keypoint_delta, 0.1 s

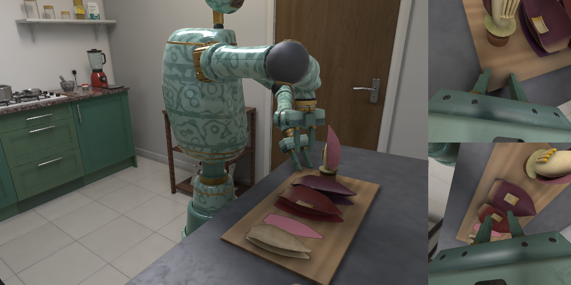R 274 345 887, 2 99 -12, 99 0 12, 33. L 329 486 1051, 27 76 -59, -91 0 -41, 40. Base. Camera 512, -1 34 94, 100 4 0

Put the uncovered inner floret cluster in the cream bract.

R503500526507501493503501511 L501504500497500500497501501 B500500500
